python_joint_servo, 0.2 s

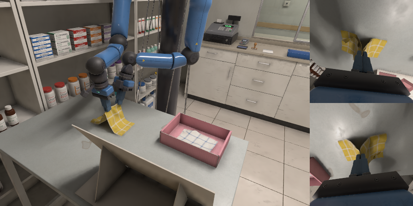R joints -21 17 76 6 -100 -158, 477 -33 927, -15 6 -99, 0 -100 -6, 2. L joints -45 -4 100 -12 -78 46, 395 -29 925, 37 -6 -93, 1 100 -7, 5. Torso joints 836. Base. Camera 1089 553 1439, -76 -41 -50, -50 87 4
right.servo_j([-0.375, 0.304, 1.328, 0.113, -1.750, -2.759])
right.gripper.move(0.002)
left.servo_j([-0.778, -0.077, 1.754, -0.217, -1.363, 0.796])
left.gripper.move(0.005)
torso.move(0.836)
base.move(0.000, 0.000, 0.000)

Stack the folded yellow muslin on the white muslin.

right.servo_j([-0.379, 0.275, 1.425, 0.110, -1.796, -2.741])
right.gripper.move(0.000)
left.servo_j([-0.793, -0.088, 1.815, -0.224, -1.410, 0.796])
left.gripper.move(0.007)
